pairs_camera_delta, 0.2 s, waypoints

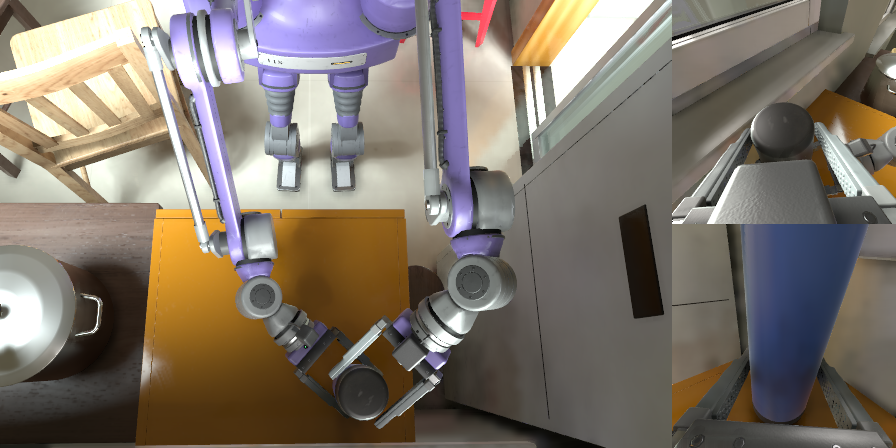R 41 287 896, 72 69 11, -66 72 -21, 73. L 34 239 732, -62 70 36, -69 -70 17, 80. Camera 1003, 2 -26 -97

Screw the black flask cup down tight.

R: position x=+0 y=+0 z=+0 rotation rx=+0.2 ry=+0.1 rz=+0.0 grip=-10 | L: position x=+2 y=+0 z=+0 rotation rx=+0.5 ry=-5.1 rz=-19.3
